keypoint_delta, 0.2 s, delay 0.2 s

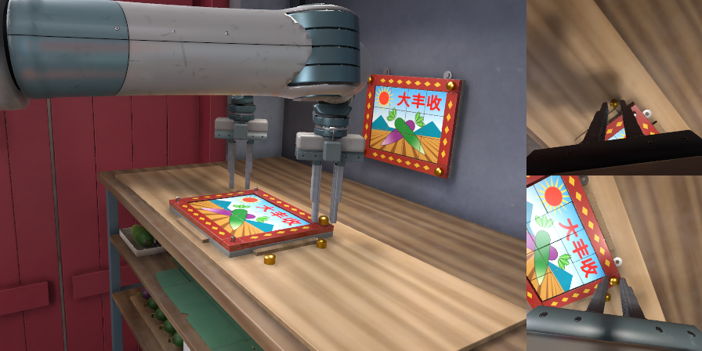R 137 297 878, 0 100 0, 100 0 1, 26. L -48 306 1131, 0 100 0, 100 0 1, 28. Base. Camera 350, 1 24 97, 100 -4 0

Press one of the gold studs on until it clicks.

R500487500 L500500500 B500500500
